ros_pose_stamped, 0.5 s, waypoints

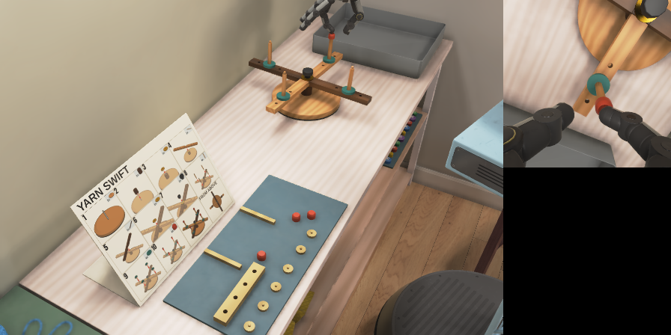R 819 -203 210, -1 2 -100, 77 63 1, 27, tips 0 -27 176, 30 119 162, 0 24 178, -30 121 161. Base. Camera -171 1125 1006, 55 -52 -65, -69 -73 -1
pose: {position: {x: 0.8191, y: -0.2028, z: 0.2105}, orientation: {x: -0.428, y: -0.904, z: -0.009, w: 0.007}}
gripper: {position: 0.0268}
thumb: {thumb_x: 0.0000, thumb_y: -0.0266, thumb_z: 0.1759}
index: {index_x: 0.0303, index_y: 0.1191, index_z: 0.1615}
middle: {middle_x: 0.0000, middle_y: 0.0235, middle_z: 0.1778}
ring: {ring_x: -0.0303, ring_y: 0.1206, ring_z: 0.1607}
base: {forward: 0.0000, left: 0.0000, turn_left: 0.000}

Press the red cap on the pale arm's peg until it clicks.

pose: {position: {x: 0.8253, y: -0.2047, z: 0.1915}, orientation: {x: -0.427, y: -0.903, z: -0.027, w: 0.022}}
gripper: {position: 0.0275}
thumb: {thumb_x: 0.0000, thumb_y: -0.0268, thumb_z: 0.1758}
index: {index_x: 0.0303, index_y: 0.1242, index_z: 0.1577}
middle: {middle_x: 0.0000, middle_y: 0.0240, middle_z: 0.1779}
ring: {ring_x: -0.0303, ring_y: 0.1241, ring_z: 0.1577}
